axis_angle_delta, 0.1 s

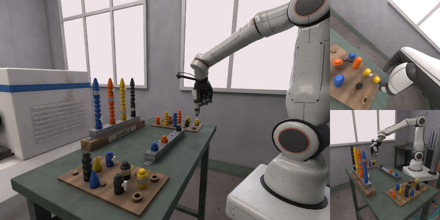R 554 -151 913, -1 1 -100, 50 -87 -1, 22, tips 21 36 176, 22 97 178, 9 62 106, -14 57 94, -30 55 84. Base. Camera -11 609 1108, 73 -65 -20, -66 -75 1

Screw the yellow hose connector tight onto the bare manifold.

position: 0.0 0.0 0.0; rotation: -0.45 -0.89 -0.05 0.3; gripper: 2.2; thumb: 0.0 -0.1 0.1; index: 0.0 -0.1 0.0; middle: 0.0 0.0 0.0; ring: 0.0 0.0 0.0; little: 0.0 0.0 0.0
base: 0.0 0.0 0.0
